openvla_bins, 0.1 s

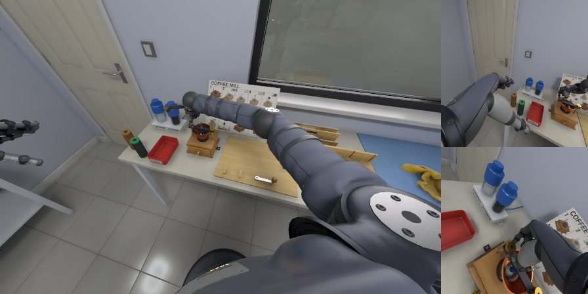R -155 -126 789, 0 66 75, -26 -73 63, 9, tips 14 30 124, 16 64 126, 7 45 70, -10 42 61, -21 41 56. L -470 -11 369, 53 2 85, 50 80 -33, 96, tips 15 12 123, 21 -106 124, 4 -106 125, -13 -107 122, -28 -104 102. Base. Head -24 49. Camera 672, 0 -66 -75

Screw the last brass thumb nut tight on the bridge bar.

128 128 128 128 128 128 31 128 126 128 128 130 128 128 128 128 128 128 128 128 128 128 128 128 128 128 128 128 255 128 128 128 128 128 128 128 128 128 128 128 128 128 128 128 128 128 128 128 128
